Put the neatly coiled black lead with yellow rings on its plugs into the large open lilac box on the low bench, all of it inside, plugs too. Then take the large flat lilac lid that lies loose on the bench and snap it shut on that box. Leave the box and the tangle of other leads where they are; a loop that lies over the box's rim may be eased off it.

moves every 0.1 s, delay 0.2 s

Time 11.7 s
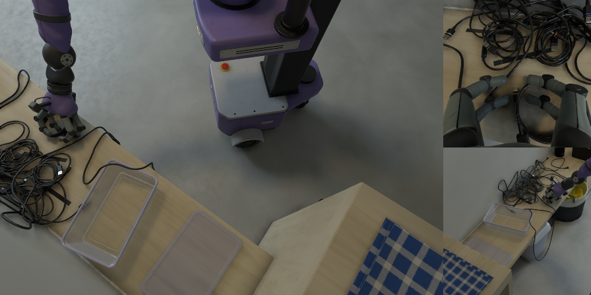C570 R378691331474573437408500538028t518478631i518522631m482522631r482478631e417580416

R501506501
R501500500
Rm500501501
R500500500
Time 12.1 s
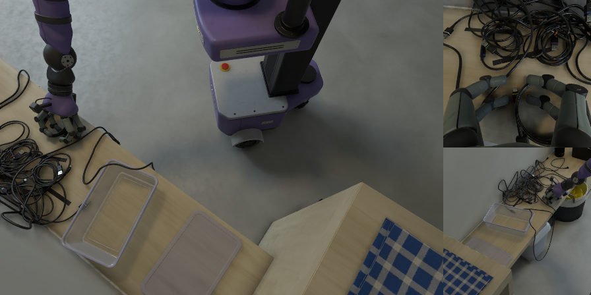C570 R377692331474573437408500538028t518478631i518522631m482521630r482478630e417580415

hold
hold
hold
R502501500
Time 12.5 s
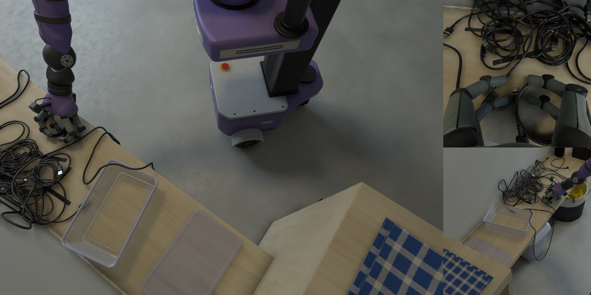C570 R377692331474573437408500538028t518478631i518522631m482522630r482478630e417580416

R501502500t500503500i500497500m500498500r500503500
R500502501t500505500i500495500m500495500r500505500
R499502501i500495500
Rt500503500i500495500m500495500r500505500
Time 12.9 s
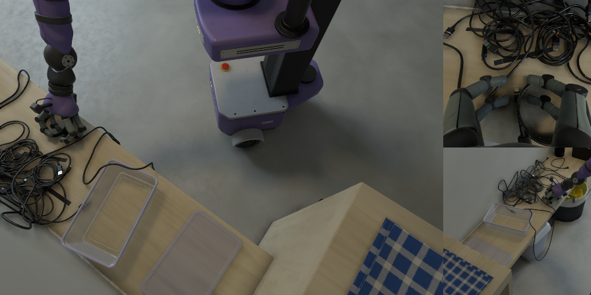C570 R378692331474573437408500538027t518479631i518521631m482522630r482479630e417580415

Rt500503500i500495500m500495501r500505501
Ri500495500
Rt500503500i500495500m500495501r500505501
R501502500t500503500i500495500m500495500r500505500
